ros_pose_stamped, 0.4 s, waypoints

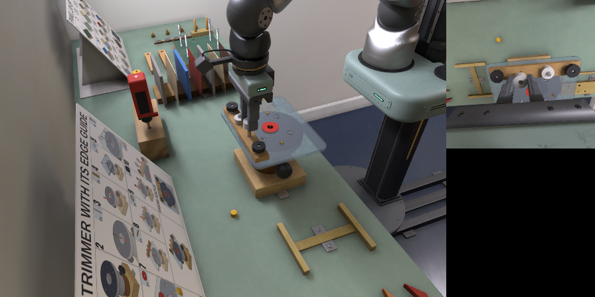R 608 257 198, 0 0 -100, 0 -100 0, 24. Base. Camera 837 805 641, -22 -72 -66, -94 33 -5
pose: {position: {x: 0.6084, y: 0.2570, z: 0.1985}, orientation: {x: -1.000, y: 0.000, z: 0.000, w: 0.001}}
gripper: {position: 0.0240}
base: {forward: 0.0000, left: 0.0000, turn_left: 0.000}

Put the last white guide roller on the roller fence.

pose: {position: {x: 0.6084, y: 0.2569, z: 0.1945}, orientation: {x: -1.000, y: 0.000, z: 0.000, w: 0.001}}
gripper: {position: 0.0000}
base: {forward: 0.0007, left: 0.0000, turn_left: 0.000}
